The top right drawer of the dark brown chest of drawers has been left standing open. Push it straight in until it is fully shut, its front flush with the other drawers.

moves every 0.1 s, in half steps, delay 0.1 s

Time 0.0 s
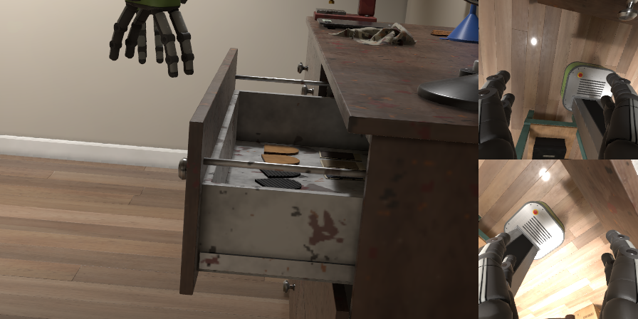C514 R467545590500600507576505435126t518426647i518574647m482574647r482426647e404491543 L458556684510599495510494401126t518574647i518426647m482426647r482574647e399503631

hold
R498502500498498498500
R498506502495494491500
R497514504493488483500 L498498500
R497520508490484474500
R496526510487480470500
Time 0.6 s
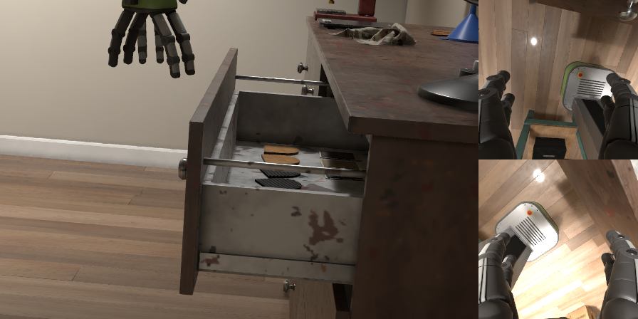C514 R467548591508600504580496440126t518426647i518574647m482574647r482426647e403492542 L458556684510599495510494401126t518574647i518426647m482426647r482574647e400503631

R496534510487480470500
R498540512487480470500
R500544512487480470500
R502546512487478468500
R504548513487478468500
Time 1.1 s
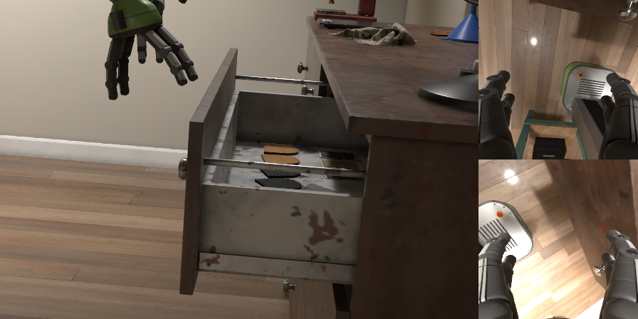C514 R468557594535594495584466457126t518426647i518574647m482574647r482426647e399496537 L458556684510599495510494401126t518574647i518426647m482426647r482574647e399503631

R504548513487480470500
R506546513487480470500
R508546511487478470500
R513542510487478470500
R515538508487480468500
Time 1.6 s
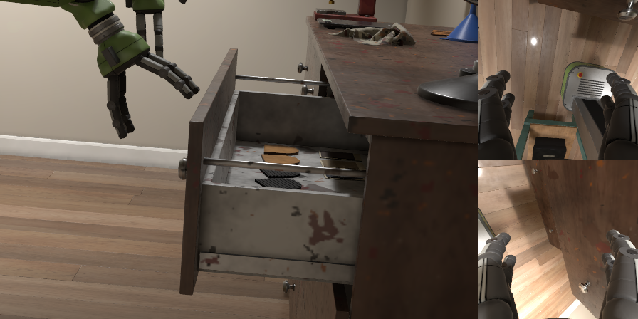C514 R471569597561579493577439479126t518426647i518574647m482574647r482426647e400501534 L458556684510599495510494401126t518574647i518426647m482426647r482574647e399503631

R517532507487480468500
R521524505488482474500
R524516502491486482500
R529508498496492489500
R531502499
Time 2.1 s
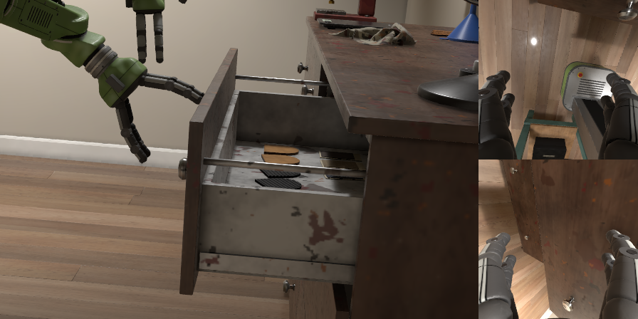C514 R477576599578563496563422497126t518426647i518574647m482574647r482426647e402505536 L458556684510599495510494401126t518574647i518426647m482426647r482574647e399503631

R533500497
R533500497
R541500496500500498500
R553502496
R574502496500500500500i500502499m500503499
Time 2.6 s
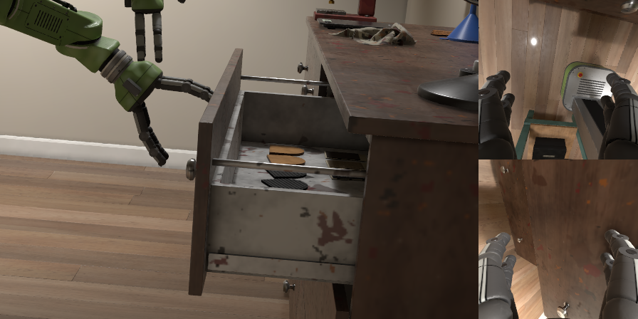C514 R485576598580560496560420498126t518426647i518572647m482572647r482426647e402506539 L457555684510599495510494401126t518574647i518426647m482426647r482574647e399503631

R594502495500500500500i500503499
R612502496m500504499
R618502495502500500500i500503499
R616500494502500498500
R610500493500500498500m500503499
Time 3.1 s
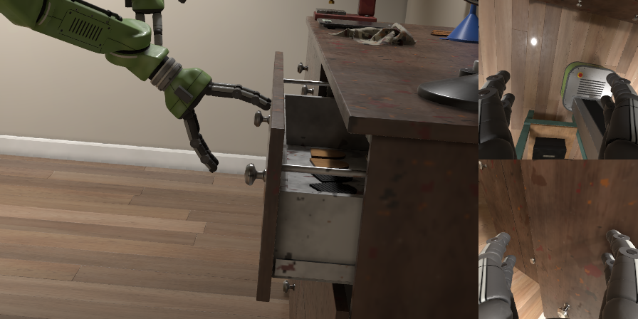C514 R510577597581558496558418498126t518426647i518574647m482573647r482426647e409508548 L458555684510599495510494401126t518574647i518426647m482426647r482574647e399503631

R594498495i500500499
R576498496500500500500i500499500m500504498 L500500498
R555498497
R539498498
R531498499
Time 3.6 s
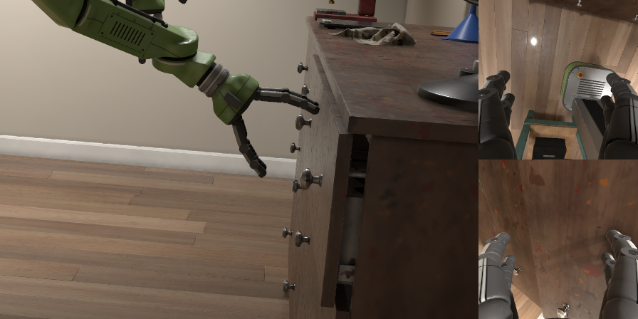C514 R530577596583556496556417498126t518426647i518574646m482572647r482426647e422507557 L458556684510599495510494401126t518574647i518426647m482426647r482574647e399503631

R524500500m500505498
R518500499m500505498
R512502498500500500500m500499500
R511498498
hold
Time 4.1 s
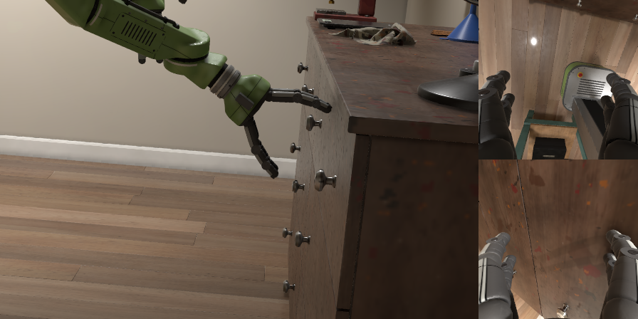C514 R534576596583555496555417498126t518426647i518574646m482575646r482426647e427506559 L458556684510599495510494401126t518574647i518426647m482426647r482574647e399503631

hold
R504502499i500501500m500500501 L502500498
R488502500
R465500501501500506500
R431498501501500506500
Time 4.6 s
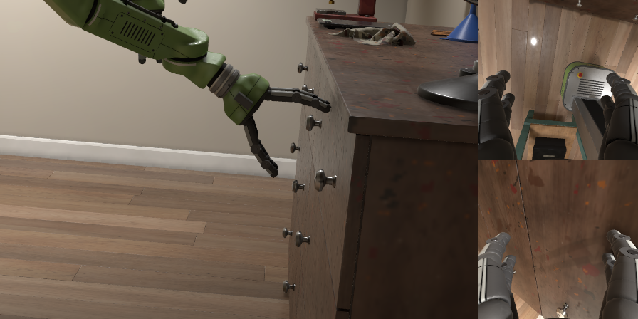C514 R533576596583556496556417498126t518426647i518574646m482574647r482426647e426506559 L458556684510599495510494401126t518574647i518426647m482426647r482574647e399503631

R402490505501500506500
R386484504
R390480505501500504500
R415484503
R443488501500500502500
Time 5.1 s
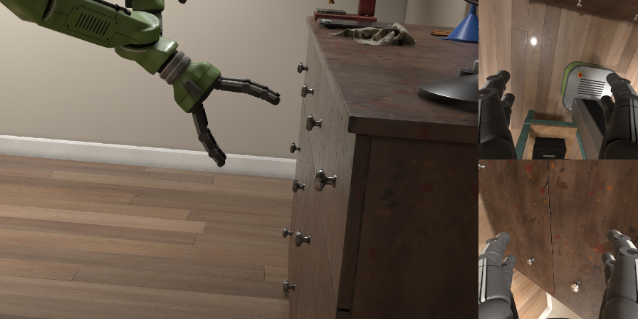C514 R508573598580560497560420497126t518426647i518574646m482574647r482426647e410506549 L457556684510599495510494401126t518574647i518426647m482426647r482574647e399503631

R471494502
hold
hold
hold
hold
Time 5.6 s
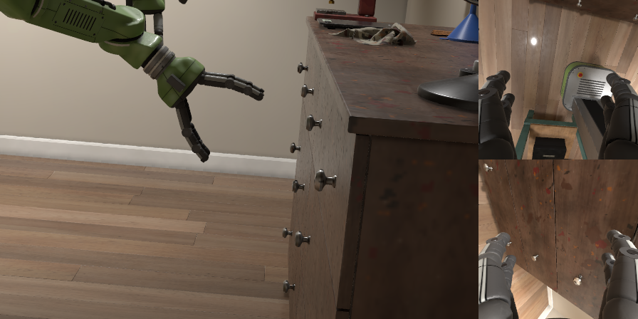C514 R503572598580560496560420498126t518426647i518574646m482574647r482426647e407506546 L458556684510599495510494401126t518574647i518426647m482426647r482574647e399503631

hold
R498498498
hold
hold
R498500500
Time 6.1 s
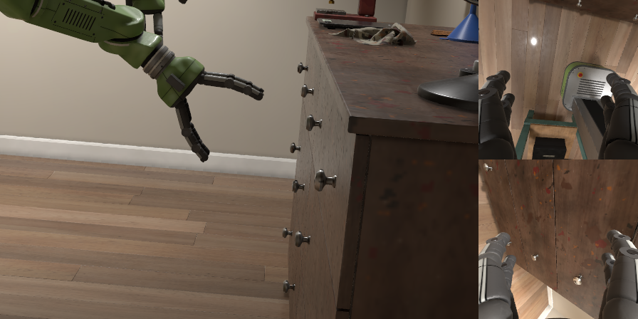C514 R503572598580560496560420498126t518426647i518574646m482574647r482426647e406506545 L458556684510599495510494401126t518574647i518426647m482426647r482574647e399503631

hold
hold
hold
hold
hold
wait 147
done
